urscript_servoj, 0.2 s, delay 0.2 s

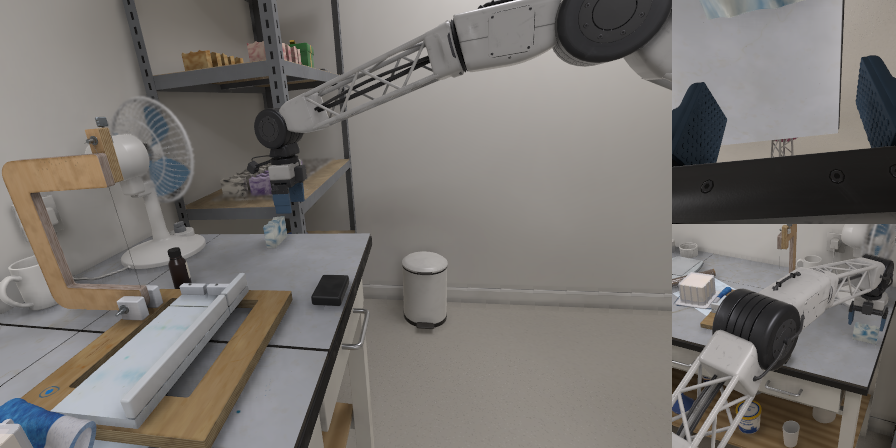R joints 57 46 7 53 0 74 -12, 648 -968 1009, 0 0 -100, -71 -71 0, 94. Camera 984 -171 1236, -48 -82 -33, -84 53 -9
servoj([0.9953, 0.7969, 0.1299, 0.9243, 0.0011, 1.2926, -0.2127])
rq_move(0)

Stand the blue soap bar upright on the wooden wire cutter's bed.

servoj([0.9866, 0.9034, 0.0912, 0.8016, 0.0011, 1.3470, -0.2040])
